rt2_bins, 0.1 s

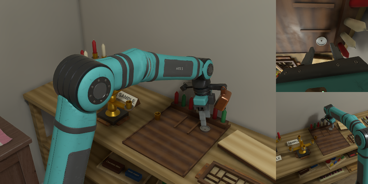R 805 -18 64, 6 -19 -98, 94 33 0, 53. Camera -79 -537 782, 60 62 -51, 71 -70 -2

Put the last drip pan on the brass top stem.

0 128 128 122 128 128 128 132
